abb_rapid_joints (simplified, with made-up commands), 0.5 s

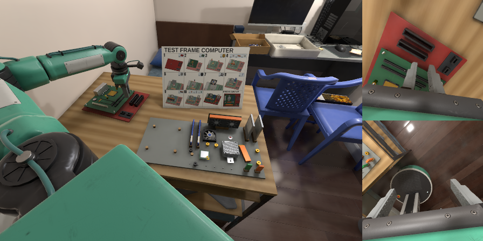R joints 112 56 -90 124 -70 98 -111, 442 -235 284, 0 0 -100, 0 -100 0, 110. L joints 93 94 -100 94 88 -83 -47, 432 672 86, 0 1 -100, -74 -68 -1, 22. Torso joints 606. Base. Head 40 47. Camera 115 52 577, 52 44 -73, 64 -77 0
T_ROB_R: MoveAbsJ [111.6,56.3,-89.9,124.1,-69.8,98.0,-110.7], v10, fine, tool0;
T_ROB_R: g_MoveTo 110.0;
T_ROB_L: MoveAbsJ [93.3,94.1,-100.4,94.4,88.3,-82.7,-47.0], v10, fine, tool0;
T_ROB_L: g_MoveTo 22.1;
Set_torso [606.3];
Set_base [0.0,0.0,0.0];
Set_head [39.9,47.1];

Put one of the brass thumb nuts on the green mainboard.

T_ROB_L: MoveAbsJ [90.0,88.6,-97.2,111.4,87.1,-83.0,-2.4], v300, fine, tool0;
Set_base [0.0,0.1,0.0];
